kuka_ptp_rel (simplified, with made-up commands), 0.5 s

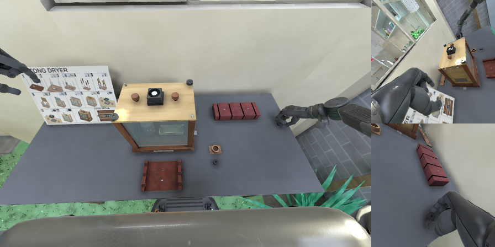R joints 68 68 -96 53 144 -51 -88, 465 -531 17, 0 0 -100, 70 71 0, 11, tips 15 29 124, 15 65 125, 6 44 71, -10 40 62, -21 40 56. L joints 93 91 -67 95 128 -80 -47, 387 423 374, 12 -17 -98, -56 81 -20, 24, tips 16 -20 124, 15 -74 126, 7 -43 74, -10 -40 66, -21 -39 60. Torso joints 280. Base. Head -2 54. Camera 88 -3 617, 55 -2 -84, -3 -100 0

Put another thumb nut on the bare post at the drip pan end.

R: PTP_REL {A1 0.57, A2 0.46, A3 -0.03, A4 0.67, A5 -0.59, A6 -0.14, A7 0.66}
R: GRIP(0.0)
R: SET_middle({middle_x 0.1, middle_y 0.1, middle_z -4.3})
R: SET_ring({ring_x -0.9, ring_y 0.9, ring_z -4.0})
R: SET_little({little_x -0.6, little_y 0.6, little_z -2.5})
L: GRIP(24.3)
